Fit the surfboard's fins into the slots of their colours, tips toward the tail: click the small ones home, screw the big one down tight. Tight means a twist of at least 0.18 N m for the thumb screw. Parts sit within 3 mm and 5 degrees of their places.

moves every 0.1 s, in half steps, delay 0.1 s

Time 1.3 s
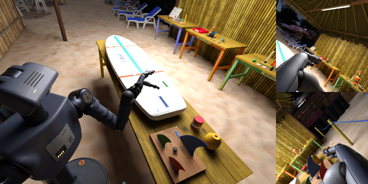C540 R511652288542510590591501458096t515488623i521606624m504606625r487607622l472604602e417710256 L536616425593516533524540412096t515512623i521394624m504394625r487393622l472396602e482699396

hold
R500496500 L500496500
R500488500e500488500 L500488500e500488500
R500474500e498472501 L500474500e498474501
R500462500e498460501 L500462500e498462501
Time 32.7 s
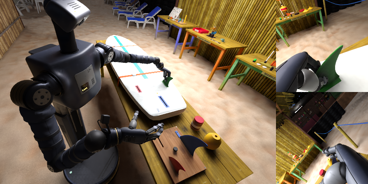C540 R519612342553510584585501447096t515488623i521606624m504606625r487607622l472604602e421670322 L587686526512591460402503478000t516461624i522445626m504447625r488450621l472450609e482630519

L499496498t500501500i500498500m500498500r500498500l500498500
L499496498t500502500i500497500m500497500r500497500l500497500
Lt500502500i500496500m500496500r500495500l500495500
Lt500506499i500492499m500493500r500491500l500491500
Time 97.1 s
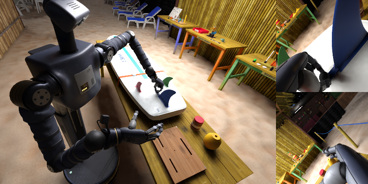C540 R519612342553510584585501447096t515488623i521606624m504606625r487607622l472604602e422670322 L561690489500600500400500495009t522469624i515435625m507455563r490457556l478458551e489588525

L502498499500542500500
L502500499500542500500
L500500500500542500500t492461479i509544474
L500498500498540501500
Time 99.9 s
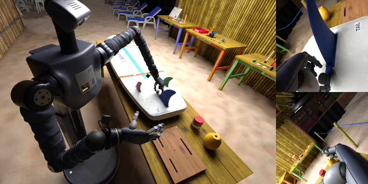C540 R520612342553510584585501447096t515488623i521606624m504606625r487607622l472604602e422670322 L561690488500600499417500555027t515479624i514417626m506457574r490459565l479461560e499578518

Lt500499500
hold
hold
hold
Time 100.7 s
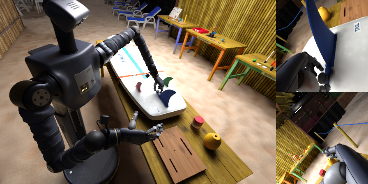C540 R519612342553510584585501447096t515488623i521606624m504606625r487607622l472604602e421670322 L561690488500600499416500555021t515478624i515427626m506457574r490460566l479461560e498578518

L504496507502476499500
L502498506500464500500
L498500501500454500500e459538530
L499500498500450500500
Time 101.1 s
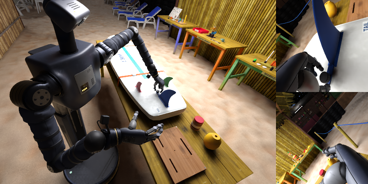C540 R519612342553510584585501447096t515488623i521606624m504606625r487607622l472604602e421670322 L561690489500600500409500541021t515478624i515427626m506457574r490460566l479461560e493581522

L502498499500448500500
L501500497500430500500
L501500497502414499500
L500498500502438499500
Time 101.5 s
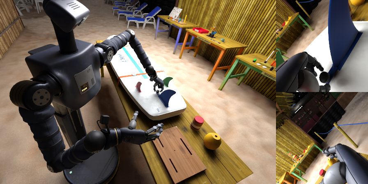C540 R519612342553510584585501447096t515488623i521606624m504606625r487607622l472604602e421670322 L561690489500600499400500499021t515478624i515427626m506457574r490460566l479461560e489588525

L499498503500474500500
hold
hold
Lt500498500i500503500
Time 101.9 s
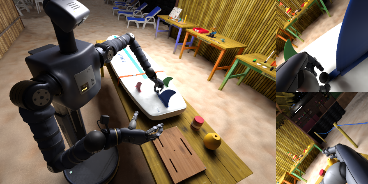C540 R519612342553510584585501447096t515488623i521606624m504606625r487607622l472604602e421670322 L561689489500600500404500471021t515478624i515427626m506457574r490460566l479461560e489593525

R500500500 Lt500496500i500505500
hold
Lt500496500i500505500
Lt500496500i500505500
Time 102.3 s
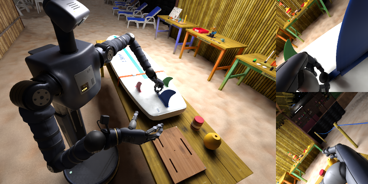C540 R519612342553510584585501447096t515488623i521606624m504606625r487607622l472604602e422670322 L561689489500600500404500471016t515475624i515431626m506457574r490460566l479461560e489593525

Lt500496500i500505500
Lt500499500i500501500
Lt501485496i502516495m500500499r500500499l500500499
Lt503469488i505532486m500500497r500500497l500500497
Lt505457478i508542476
L499500498m500500497r500500497l501500497
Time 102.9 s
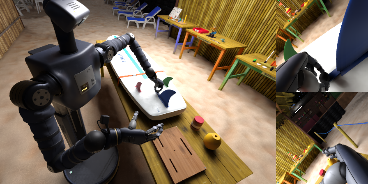C540 R519612342553510584585501447096t515488623i521606624m504606625r487607622l472604602e422670322 L561690489500600500404500471011t515472624i516435625m506457573r490460565l479461559e489593526

Lt505458478i508542476m500500497r500500497l501499497
Li508542476m500500497
Lt505459479m500500497r500500497l500500498
Lm500500497r500500497l500500498
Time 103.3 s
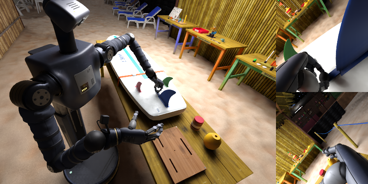C540 R519612342553510584585501447096t515488623i521606624m504606625r487607622l472604602e422670322 L561690489500600500404500471009t515470624i515435625m506456569r491460561l479460555e489593526

L500500500500502500500
L502500499500514500500m500500497r499499498l500499498
L502500499501530502500
L500500500500538500500
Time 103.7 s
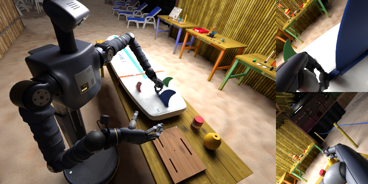C540 R519612342553510584585501447096t515488623i521606624m504606625r487607622l472604602e422670322 L561690489500600500403500475009t515470624i515435625m506456566r491460558l479460553e489592526

L502500499500540500500m500499498r500499499l500499499
L501500497500540500500
L501500496500542500500
L501500496500542500500t497459479r500498499
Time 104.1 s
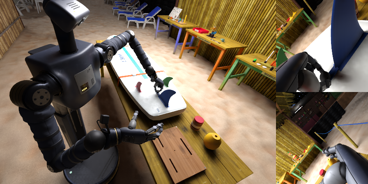C540 R519612342553510584585501447096t515488623i521606624m504606625r487607622l472604602e422670322 L561690490500600500400500502010t522470624i515435625m506456563r490459557l478459552e489587525

L499500498500540500500e510476493
L499500498498540501500
L500500500498540501500t493461480i509543475
L499500498500540500500
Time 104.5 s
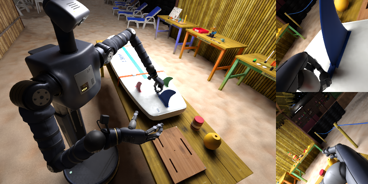C540 R519612342553510584585501447096t515488623i521606624m504606625r487607622l472604602e422670322 L561690489500600500405500531008t525468623i515435625m506455563r490457556l478459551e491583524

L499500498500540500500
L499500496500528500500t488463480i509544474
hold
hold
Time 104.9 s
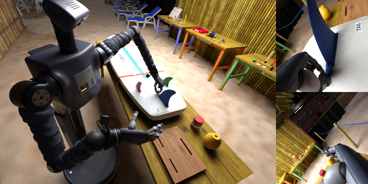C540 R519612342553510584585501447096t515488623i521606624m504606625r487607622l472604602e421670322 L561690488500600500416500555005t523467623i515437625m506456563r490457556l478459551e498578519

hold
L501500502500500500500t490464481
hold
hold
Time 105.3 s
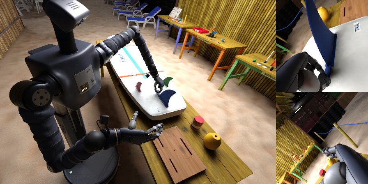C540 R519612342553510584585501447096t515488623i521606624m504606625r487607622l472604602e421670322 L560690488500600500417500555005t522466623i515437625m506456563r490457556l478459551e498578519

L508500512t496463480i507538477
Lt505464480i505525484
hold
Lt506463479
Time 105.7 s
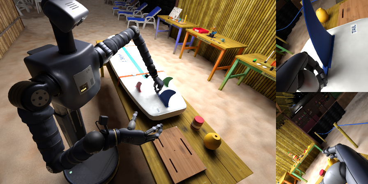C540 R518612342553510584585500447096t515488623i521606624m504606625r487607622l472604602e421670322 L559690486500600499417500556000t515463622i519456619m506456563r490457556l478459551e498578519

Lt505466480i505519486
Lt502481491i501504497m500500504r500502502l500500501
Lt500505500i498482505m500501505r500502506l500501503
Lt499518502i497470507m500501509r500502509l501502507
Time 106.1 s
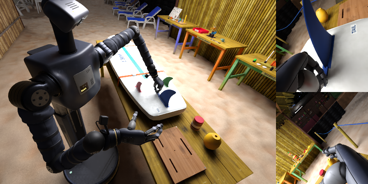C540 R519612342553510584585501447096t515488623i521606624m504606625r487607622l472604602e421670322 L559690486500600499417500556000t516463622i519456619m506456564r490458556l478459551e498578519

Lt498518502i497468507m500500506
Lt499513502i496466507m500500506
R507502502 L520500511t500504500i496465505r500500502l500500502
L513504507i495482501
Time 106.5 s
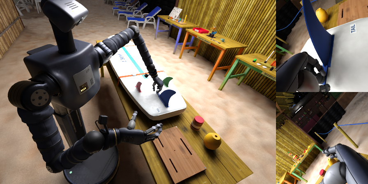C540 R518612342553510584585500447096t515488623i521606624m504606625r487607622l472604602e422670322 L559689487500600500417500556020t514480624i517433625m506456572r490460565l479461558e498578519

Lt501499500i499503500
Lt500499500i500510500
R496498499 Li501510499
Lt500499500i501506499
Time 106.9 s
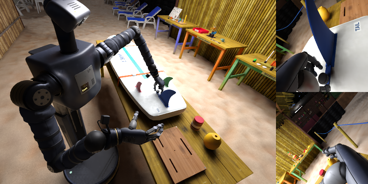C540 R519612342553510584585501447096t515488623i521606624m504606625r487607622l472604602e421670322 L561690488500600500417500555025t515480624i514422626m506457574r490460566l479461559e498578518

Lt500499500
L501502502
L498498501t500499500i500501500
L499484503
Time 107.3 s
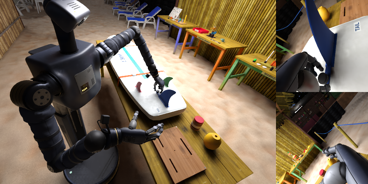C540 R519612342553510584585501447096t515488623i521606624m504606625r487607622l472604602e422670322 L561690488500600500417500555022t515479624i515427625m506457574r490460566l479461559e498578519

L502466506
L504448505
L502434506
L496416508
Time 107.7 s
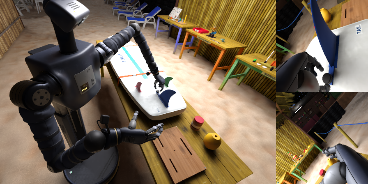C540 R519612342553510584585501447096t515488623i521606624m504606625r487607622l472604602e422670322 L561684489500600500417500555021t515478624i515428625m506457574r490460566l479461559e498571517

L493404513
L491404519
L490412522
L490428522
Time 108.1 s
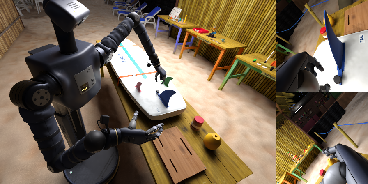C540 R519612342553510584585501447096t515488623i521606624m504606625r487607622l472604602e422670322 L560664492501600500417500555021t515478624i515428625m506457574r490460566l479461559e495553510

L493444519
L496468514
hold
L500500500
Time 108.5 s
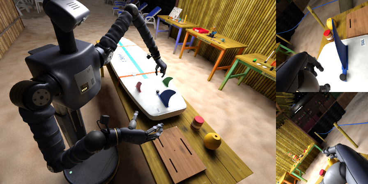C540 R519612342553510584585501447096t515488623i521606624m504606625r487607622l472604602e422670322 L558652496500600500417500555021t515478624i515428625m506457574r490460566l479461559e492542504

hold
L500500500
hold
hold
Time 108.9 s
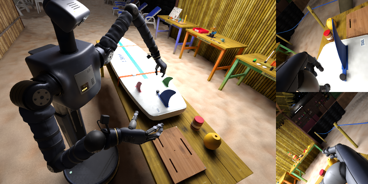C540 R519612342553510584585501447096t515488623i521606624m504606625r487607622l472604602e422670322 L558652496500600500417500555021t515478624i515428625m506457574r490460566l479461559e492542504

hold
hold
hold
hold
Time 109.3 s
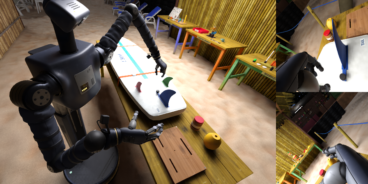C540 R519612342553510584585501447096t515488623i521606624m504606625r487607622l472604602e422670322 L558652496500600500417500555021t515478624i515428625m506457574r490460566l479461559e492542504

hold
hold
hold
hold
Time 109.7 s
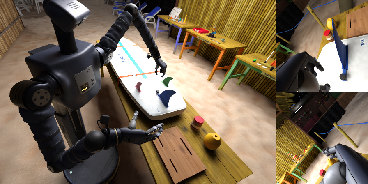C540 R519612342553510584585501447096t515488623i521606624m504606625r487607622l472604602e422670322 L558652496500600500417500555021t515478624i515428625m506457574r490460566l479461559e492542504

done
